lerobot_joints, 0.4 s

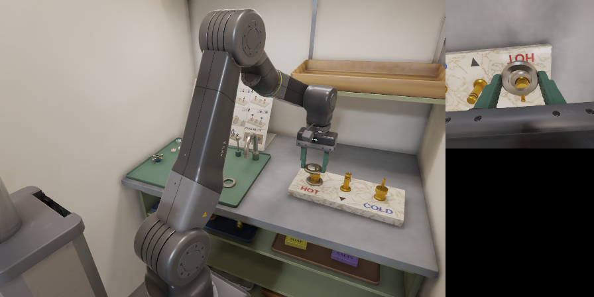R joints 6 37 78 0 65 -11, 574 -116 122, 0 0 -100, -8 100 0, 55. Torso joints 438. Camera -201 -345 609, 70 53 -47, 58 -81 -6
{"j1.pos": 5.7, "j2.pos": 36.6, "j3.pos": 78.2, "j4.pos": 0.1, "j5.pos": 65.2, "j6.pos": -10.6, "grip.pos": 50, "t1.pos": 438.2}

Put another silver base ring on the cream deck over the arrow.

{"j1.pos": 13.0, "j2.pos": 44.6, "j3.pos": 64.0, "j4.pos": -0.1, "j5.pos": 71.3, "j6.pos": -17.8, "grip.pos": 42, "t1.pos": 438.1}
